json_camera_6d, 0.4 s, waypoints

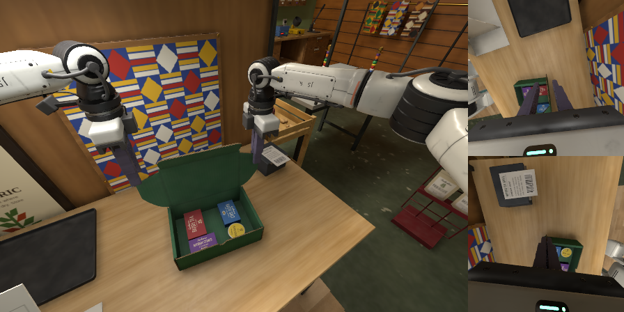R 70 8 601, 0 77 63, 34 60 -73, 2. L -249 47 476, 1 77 64, -37 -59 72, 35. Base. Camera 1363, 0 -76 -64
{"right": {"position": [0.070, 0.008, 0.601], "rotation": [0.941, -0.213, 0.261, 0.337, 0.597, -0.728], "gripper": 0.002}, "left": {"position": [-0.249, 0.047, 0.476], "rotation": [-0.929, 0.240, -0.282, -0.370, -0.588, 0.719], "gripper": 0.035}, "base": [0.000, 0.000, 0.000]}

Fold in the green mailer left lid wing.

{"right": {"position": [0.070, 0.008, 0.601], "rotation": [0.941, -0.214, 0.262, 0.339, 0.598, -0.727], "gripper": 0.000}, "left": {"position": [-0.250, 0.073, 0.501], "rotation": [-0.929, 0.239, -0.283, -0.370, -0.611, 0.700], "gripper": 0.025}, "base": [0.000, 0.000, 0.000]}
